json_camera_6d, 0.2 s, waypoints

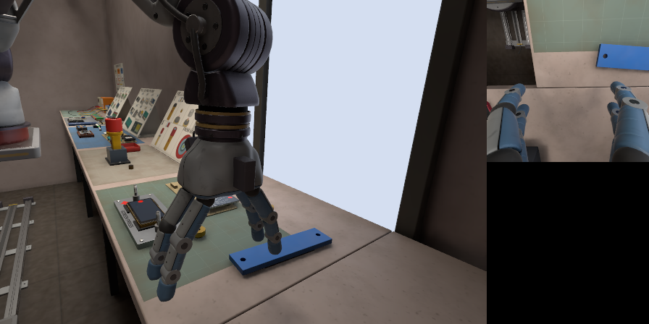R -29 116 331, -4 96 26, 81 -12 57, 126, tips 18 -74 147, 18 74 147, -18 74 147, -18 -74 147. Base. Camera 290, 3 -96 -27
{"arm": {"position": [-0.029, 0.116, 0.331], "rotation": [-0.578, -0.237, 0.781, 0.815, -0.118, 0.567], "gripper": 0.126, "thumb": [0.018, -0.074, 0.147], "index": [0.018, 0.074, 0.147], "middle": [-0.018, 0.074, 0.147], "ring": [-0.018, -0.074, 0.147]}, "base": [0.000, 0.000, 0.000]}

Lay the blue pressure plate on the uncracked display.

{"arm": {"position": [-0.021, 0.097, 0.336], "rotation": [-0.658, -0.223, 0.719, 0.752, -0.142, 0.644], "gripper": 0.114, "thumb": [0.018, -0.062, 0.147], "index": [0.018, 0.066, 0.147], "middle": [-0.018, 0.066, 0.147], "ring": [-0.018, -0.066, 0.147]}, "base": [0.000, 0.000, 0.000]}
